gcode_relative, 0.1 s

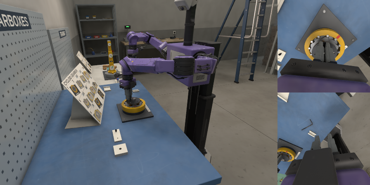R 380 -261 202, 0 0 -100, -71 -71 0, 26. L 519 117 90, 0 0 -100, -89 -46 0, 8. Base. Camera 702 979 514, -25 -88 -41, -96 29 -3

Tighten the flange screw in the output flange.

T2 G91 G1 X0.0 Y0.0 Z0.0 A0.0 B0.0 C0.0 S0.2
